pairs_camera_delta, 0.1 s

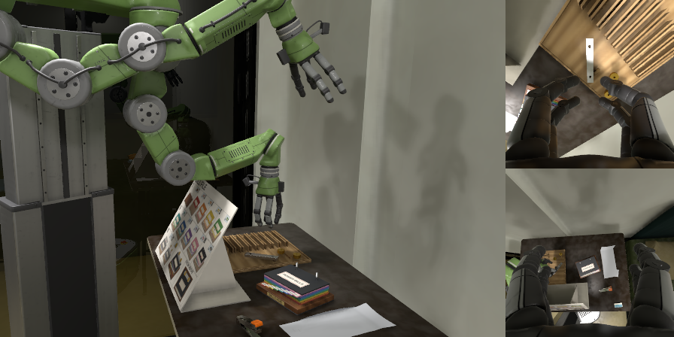R 165 -189 1042, 49 79 37, 31 24 -92, 126, tips 18 -74 147, 18 74 147, -18 74 147, -18 -74 147. L 50 169 1381, -2 98 20, 43 -17 88, 29, tips 18 23 147, 18 -23 147, -18 -23 146, -18 23 146. Base. Camera 578, 2 -98 -20

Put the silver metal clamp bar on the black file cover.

R: position x=+0 y=+0 z=+0 thumb thumb_x=+0 thumb_y=+0 thumb_z=+0 index index_x=+0 index_y=+0 index_z=+0 middle middle_x=+0 middle_y=+0 middle_z=+0 ring ring_x=+0 ring_y=+0 ring_z=+0 | L: position x=-4 y=+1 z=+6 rotation rx=+0.2 ry=-1.6 rz=+0.1 grip=+1 index index_x=+0 index_y=+0 index_z=+0 middle middle_x=+0 middle_y=+1 middle_z=+0 ring ring_x=+0 ring_y=+0 ring_z=+0 | base forward=+0 left=+0 turn_left=+0.0
